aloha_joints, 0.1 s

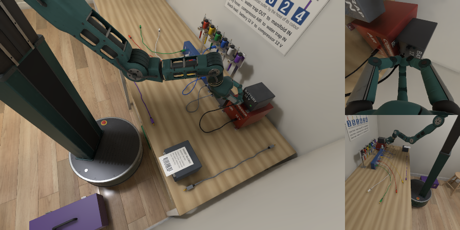R joints -4 37 68 9 -81 19, 746 43 918, 88 -5 -47, 43 -34 84, 0, tips 0 -10 148, 0 0 145, -10 6 150. Torso joints 671. Base. Camera 441 -419 1432, 3 55 -84, 99 9 9
[-0.063, 0.640, 1.192, 0.152, -1.408, 0.334, 0.00, 0.000, -0.010, 0.148, 0.000, 0.000, 0.145, -0.010, 0.006, 0.150, 0.671, 0.000, 0.000, 0.000]

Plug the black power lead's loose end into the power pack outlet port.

[-0.068, 0.660, 1.157, 0.151, -1.393, 0.336, 0.24, 0.000, 0.018, 0.127, -0.026, -0.016, 0.116, 0.026, -0.015, 0.112, 0.671, 0.000, 0.000, 0.000]
